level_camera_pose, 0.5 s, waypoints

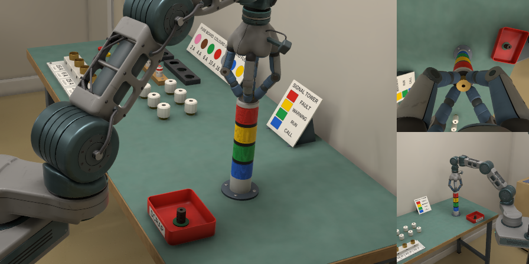R 139 592 1328, -1 100 0, -98 -1 17, 22, tips 0 -19 158, 21 0 157, 0 22 158, -20 0 157. Base. Camera 852, 2 47 88, 100 -5 0
R535648582499600500402499517022t500500500i500500500m500500500r500500500 B500500500

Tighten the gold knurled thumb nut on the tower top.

R535648582500600501477499597007t500513493i481500490m500479489r517500491
